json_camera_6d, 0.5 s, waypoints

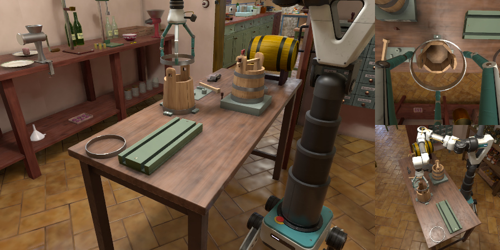R -44 -305 1197, 0 89 45, -87 22 -44, 148, tips 0 -78 200, 69 42 200, -70 42 200. Base. Camera 517, 0 -89 -45
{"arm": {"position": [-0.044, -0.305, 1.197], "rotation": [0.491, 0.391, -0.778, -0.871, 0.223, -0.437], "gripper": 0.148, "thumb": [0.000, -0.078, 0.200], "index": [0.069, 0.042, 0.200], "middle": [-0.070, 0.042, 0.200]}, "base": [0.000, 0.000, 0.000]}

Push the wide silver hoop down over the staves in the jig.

{"arm": {"position": [-0.039, -0.197, 1.252], "rotation": [0.491, 0.392, -0.778, -0.871, 0.224, -0.437], "gripper": 0.133, "thumb": [0.000, -0.038, 0.201], "index": [0.014, 0.011, 0.198], "middle": [-0.015, 0.010, 0.198]}, "base": [0.000, 0.000, 0.000]}
